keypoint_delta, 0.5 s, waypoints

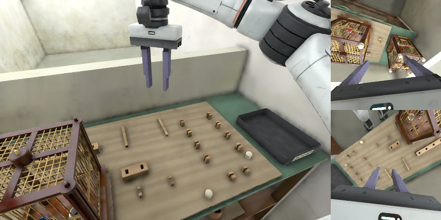R -25 228 435, 0 100 0, -94 0 35, 44. L -461 158 -3, -36 87 35, -70 0 -71, 128. Base. Head -25 37. Camera 588, 0 60 80, 100 0 0

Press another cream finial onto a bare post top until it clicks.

R524537476501499506498499495 L500500500500500501501500500 B500500500
